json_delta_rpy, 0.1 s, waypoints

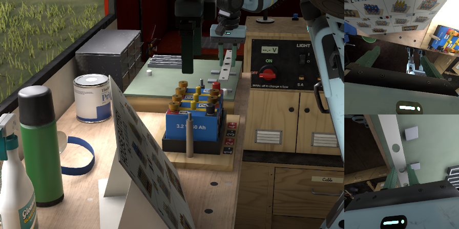R 362 -395 107, 1 -5 -100, 100 -1 1, 28. L 375 339 345, 0 0 -100, 0 -100 0, 110. Base. Camera 228 1389 669, 16 -91 -39, -99 -17 -2

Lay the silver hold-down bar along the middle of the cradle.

{"right": {"position": {"x": 6.8, "y": 55.9, "z": 46.2}, "rotation": {"roll": 0.0, "pitch": 0.1, "yaw": -0.2}, "grip": 0.00}, "left": {"position": {"x": -0.2, "y": 0.3, "z": 0.0}, "rotation": {"roll": 0.0, "pitch": -0.1, "yaw": 0.0}}, "base": {"forward": -0.1, "left": 0.4, "turn_left": 0.0}}
